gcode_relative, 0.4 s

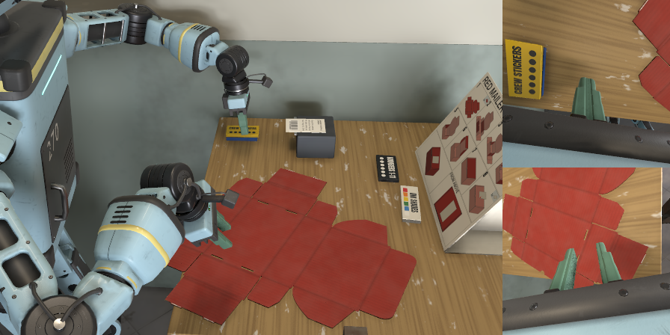R 414 -175 167, 45 28 -85, 1 -95 -31, 30. L 488 359 83, 13 -9 -99, -16 -98 7, 0. Base. Camera 412 -1010 917, 6 82 -58, 100 -8 -1

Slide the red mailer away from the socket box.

T1 G91 G1 X-10.6 Y5.0 Z-27.2 A1.1 B-1.0 C0.4 S0.0
T2 G91 G1 X-0.8 Y-92.6 Z-4.0 A-5.1 B-7.5 C-1.3 S0.4
